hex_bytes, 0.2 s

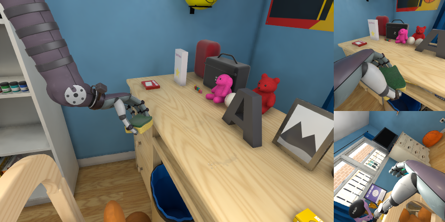R -230 151 -74, 89 -15 43, 43 -1 -90, 114, tips 15 -24 137, 21 109 141, 4 109 141, -13 110 136, -28 111 118. L -82 339 529, 64 77 -10, -32 15 -94, 71, tips 16 4 140, 21 -81 141, 4 -83 141, -12 -88 136, -28 -77 121. Camera 1146, 1 49 87, 100 -2 0

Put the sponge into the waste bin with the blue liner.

80080080080080080000080080080080080080080080080080080080080080080066F83C8D27B7879842829800800800800800800800800800800800800800800800
